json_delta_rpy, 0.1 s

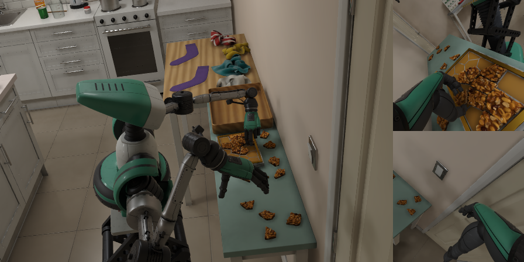R 318 -395 421, 3 -1 -100, 100 0 3, 96, tips 15 -12 123, 21 106 124, 4 106 125, -13 107 122, -28 104 102. L 528 354 42, 0 -2 -100, 29 96 -2, 31, tips 15 -22 124, 24 -66 125, 6 -69 125, -10 -40 62, -21 -39 56. Base. Camera 131 -1295 1229, 8 83 -54, 98 -17 -12

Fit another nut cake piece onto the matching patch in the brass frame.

{"left": {"position": {"x": -0.3, "y": 0.5, "z": -0.9}, "grip": 0.29, "thumb": {"thumb_x": 0.0, "thumb_y": 1.0, "thumb_z": 0.0}}}
